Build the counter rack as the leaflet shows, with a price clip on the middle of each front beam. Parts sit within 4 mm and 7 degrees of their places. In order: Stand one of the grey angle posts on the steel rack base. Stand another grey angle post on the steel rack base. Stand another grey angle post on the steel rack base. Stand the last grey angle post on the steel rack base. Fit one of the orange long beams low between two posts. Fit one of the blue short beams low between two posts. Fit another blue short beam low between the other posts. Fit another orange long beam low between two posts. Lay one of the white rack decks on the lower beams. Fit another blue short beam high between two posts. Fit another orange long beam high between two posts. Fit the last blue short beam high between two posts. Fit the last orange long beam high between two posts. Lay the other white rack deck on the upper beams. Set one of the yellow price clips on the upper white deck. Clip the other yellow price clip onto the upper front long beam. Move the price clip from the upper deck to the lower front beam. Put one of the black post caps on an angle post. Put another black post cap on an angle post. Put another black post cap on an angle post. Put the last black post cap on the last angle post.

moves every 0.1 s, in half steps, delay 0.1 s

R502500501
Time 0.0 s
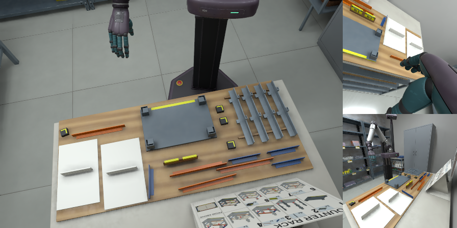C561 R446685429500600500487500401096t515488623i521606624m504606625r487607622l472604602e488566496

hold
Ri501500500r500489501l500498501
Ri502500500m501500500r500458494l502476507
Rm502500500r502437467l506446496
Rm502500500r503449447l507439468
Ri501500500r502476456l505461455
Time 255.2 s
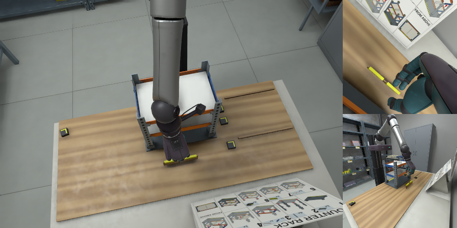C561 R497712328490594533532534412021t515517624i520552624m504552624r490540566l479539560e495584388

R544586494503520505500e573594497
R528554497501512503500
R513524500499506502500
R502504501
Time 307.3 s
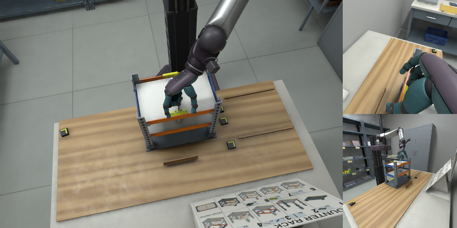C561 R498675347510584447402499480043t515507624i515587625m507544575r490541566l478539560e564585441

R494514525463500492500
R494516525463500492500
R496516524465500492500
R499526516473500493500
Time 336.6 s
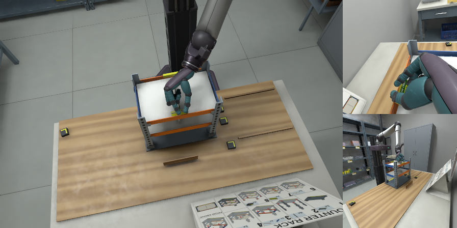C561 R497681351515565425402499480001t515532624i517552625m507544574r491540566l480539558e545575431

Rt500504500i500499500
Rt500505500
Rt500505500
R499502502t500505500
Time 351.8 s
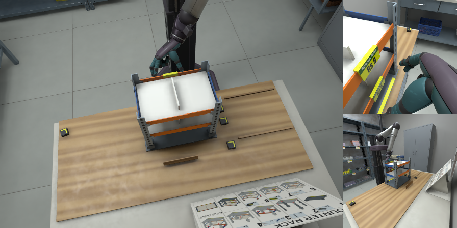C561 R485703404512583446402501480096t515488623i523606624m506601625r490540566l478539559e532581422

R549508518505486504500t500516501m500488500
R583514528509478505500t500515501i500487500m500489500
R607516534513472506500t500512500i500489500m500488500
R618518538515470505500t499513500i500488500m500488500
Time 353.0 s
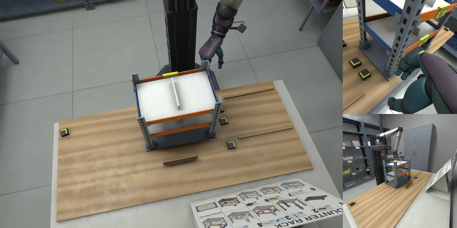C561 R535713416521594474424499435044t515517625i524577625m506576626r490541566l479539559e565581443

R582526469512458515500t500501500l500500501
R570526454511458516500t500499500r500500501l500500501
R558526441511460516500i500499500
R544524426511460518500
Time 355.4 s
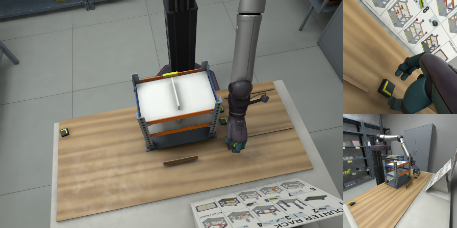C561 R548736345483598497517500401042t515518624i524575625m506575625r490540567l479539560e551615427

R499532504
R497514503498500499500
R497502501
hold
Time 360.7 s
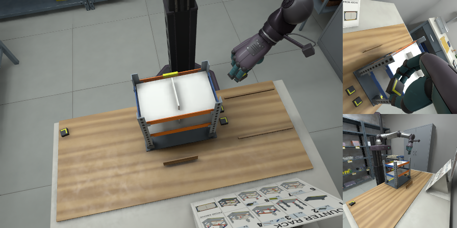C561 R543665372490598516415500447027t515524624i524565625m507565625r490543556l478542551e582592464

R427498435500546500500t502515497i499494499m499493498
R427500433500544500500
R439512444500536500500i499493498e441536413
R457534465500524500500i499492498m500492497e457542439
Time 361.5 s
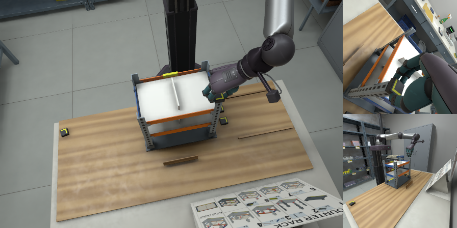C561 R528670357496598519402500479026t516524625i524565625m506565625r490543556l478542551e569601442

hold
hold
R497502501499500497500
R497506501497498497500
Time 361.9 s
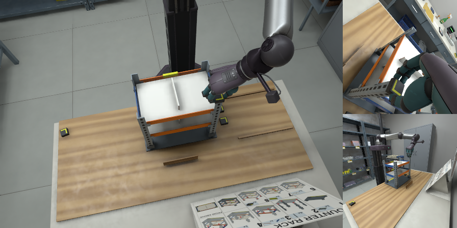C561 R527671357496598519402500479027t515524625i523566626m506565625r490543556l478542551e569601442

R497512503
R497514503
R497512503
hold
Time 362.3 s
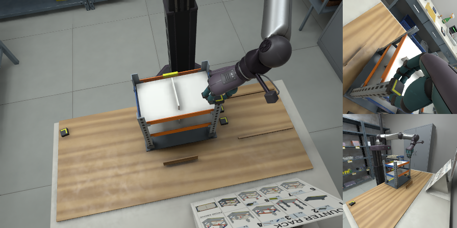C561 R527673357497598517402501478027t515524625i523566626m506565625r490543556l478542551e569602442

hold
hold
R497506501
R497514501
R497514503
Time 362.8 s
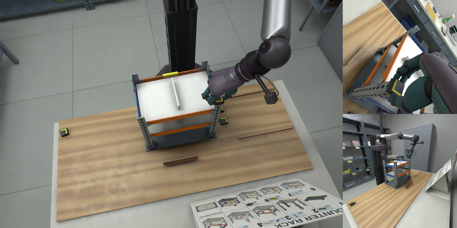C561 R527674357497598517402501478027t515524625i523566626m506565625r490543556l478542551e569602442

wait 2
Rt500509498i500496499m500496499
Rt500503500i500499500m500499500
Rt500499500i500501500m500501500
Rt500497500i500503500m500503500
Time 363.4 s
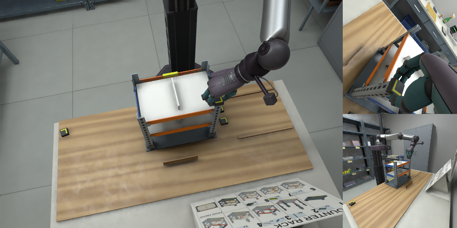C561 R527675357497598517402501478028t515523625i524566626m506566625r490543556l478542551e569603442

Rt500495500i500505500m500505500
Rt500493500i500510500m500509500r500498504l501498502
Rt500497500i500507500r500499504l500499503
Rr500498507l501498506
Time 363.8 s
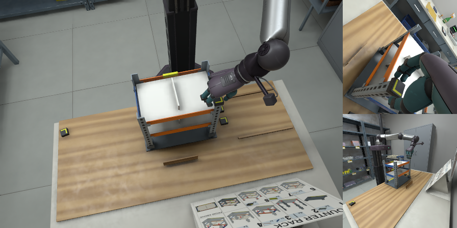C561 R527676357497598517402501478043t515517625i524575626m506574625r490541559l478540553e569603442

R497498501m500501500l500500504
Rt500501500r500500504l500500502
R497494501r500500502l500500502
R497466503r500500502
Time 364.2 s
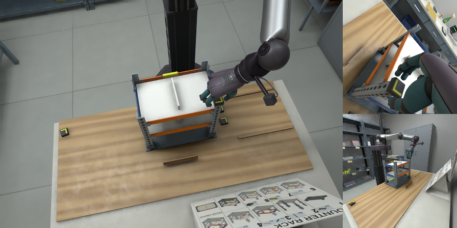C561 R528676357497598517402501478043t515518625i524575626m506575625r490541564l478540557e569603442

R504440508
R521436524494500500500r500500501l500500501
R545456542488502498500
R563478559484502497500e554484577
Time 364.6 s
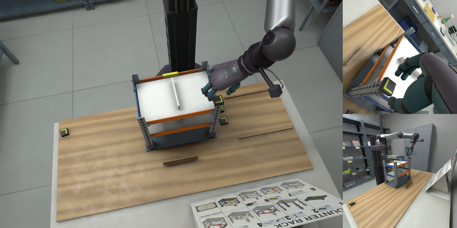C561 R530667359497599516402501478042t515518625i524575626m506575625r490541565l478540559e571598444

R568492563482502496500e554494584
R564508561484502497500l501499501e549504582
R556524553484502497500
R540552539
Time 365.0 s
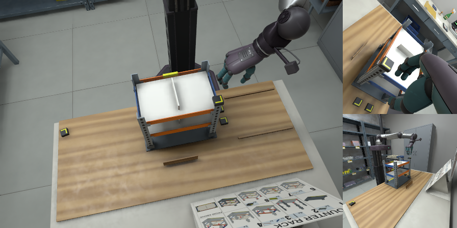C561 R542667369499600505402501480042t515518625i524575626m506575625r490541566l479539559e580596459

R523574525494500498500
R508590513
R503598509498500499500e503560497
R502610507e499572496
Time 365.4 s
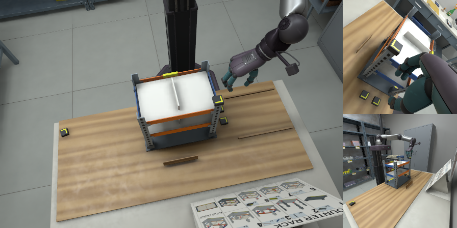C561 R546680373500600502402501480042t515518625i524575626m506575625r490541566l479539560e584601465

R502622507498500499500
R502632507
R502632507498500499500
R502626507
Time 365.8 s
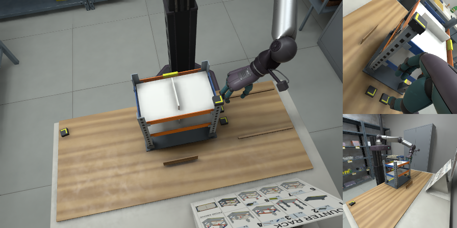C561 R547704374500600501402500480042t515518625i524575626m506575625r490541566l479539560e582617463

R500618506e479578489
R496608505498500499500e475576487
R491602501
R474586496e470544471
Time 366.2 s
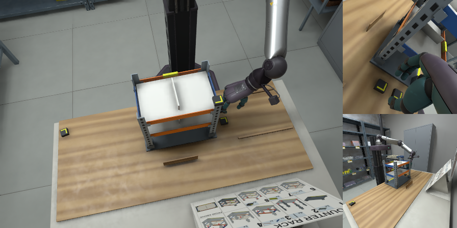C561 R548722374500600500402500480042t515518625i524575626m506575625r490541566l479539560e580628461

R463568490499500497500e470528465
R468538489
R481516494
R494502500
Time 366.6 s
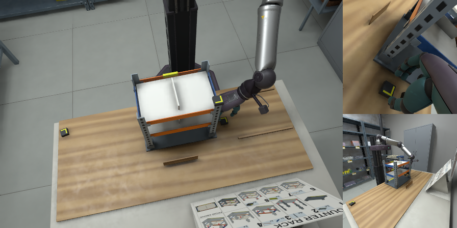C561 R543733372501600500402501480042t515518625i524575626m506575625r490541566l479539560e574634456

hold
hold
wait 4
Re499492491
Re497480482
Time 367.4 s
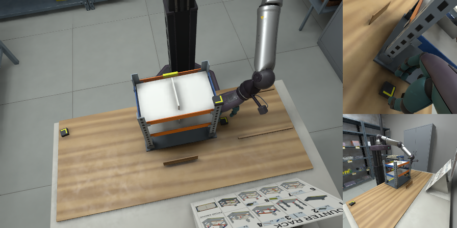C561 R542733372501600500402501480042t515518625i524575626m506575625r490541566l479539560e574634456

Re496468475
R497498501e494464475
R499502502e491468472
R499520502e484494472
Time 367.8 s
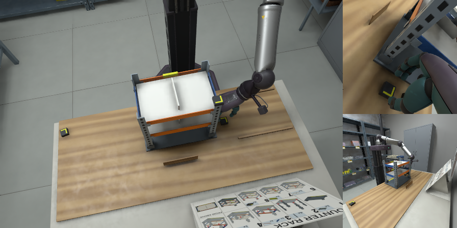C561 R542733372501600500402501480042t515518625i524575626m506575625r490541566l479539560e574629452

R501540503499500502500e479520480
R499552502e477540486
R499548502e478542490
R499532502e485530495
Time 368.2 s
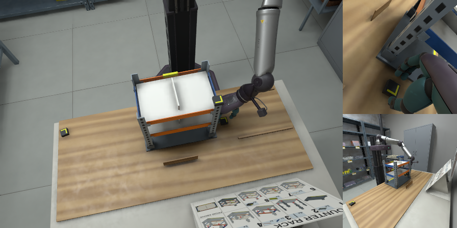C561 R543739372500600500402500480042t515518625i524575626m506575625r490541566l479539560e571631449

hold
hold
R497498501
hold
Rt500506500i500494500m500495500
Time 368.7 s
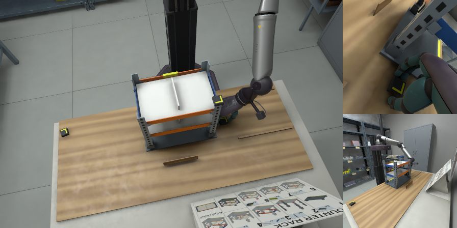C561 R543743372500600499402500480042t515518625i524575626m506575625r490541566l479539560e569634448

hold
Rt500506500i500494500m500495500
Rt500505499i500493499m500495500
Rt500505499i500493499m500495500
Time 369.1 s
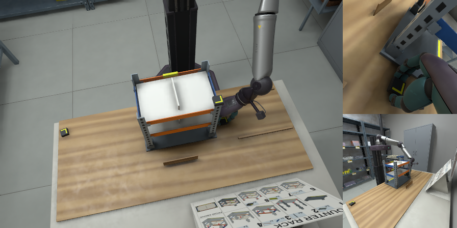C561 R543743372500600499402500480030t515524625i524569626m506570625r490541566l479539560e569634448

Rt500500499i500499500m500495500
Rt501504499i500499499m500499499
Rt501510498i499496499m500498499r500500498l500501498
Rt501516497i499493498m500496498r500500497l501500497
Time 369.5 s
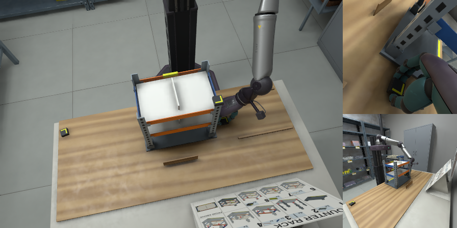C561 R543743372500600499402500480028t515524624i524567625m506567625r490541566l479539560e569634448

Rm500494498
R497494501i499492498r500500497l501500497
R497476501r500500497
R497456501l500500498
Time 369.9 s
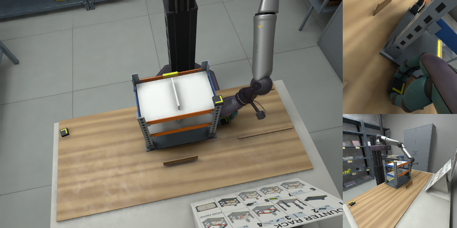C561 R543743372500600499402500480026t515526624i524567625m507568625r490540562l479539556e569634448

R499444502r500500497l500500498
R499448502
R499464502r500501497l500501498
hold
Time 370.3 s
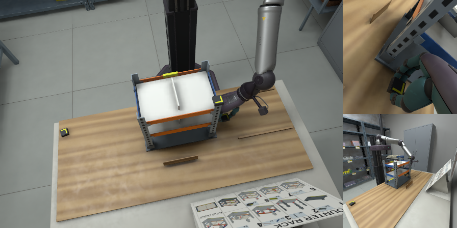C561 R543734372500600499402500480026t515526624i524567625m507568625r490540559l479540553e573626449

hold
Rr499501499l500501499
hold
R498492506
R504462518m499493498r500501499l500501499
R511426531
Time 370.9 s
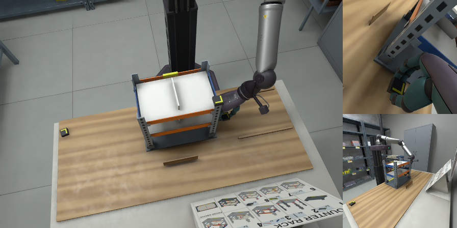C561 R543733372500600499402500480026t515526624i524567625m507568625r490542557l478541552e573625449

R517396544
R519382551
R520376553
R520376553502502501500e530402567
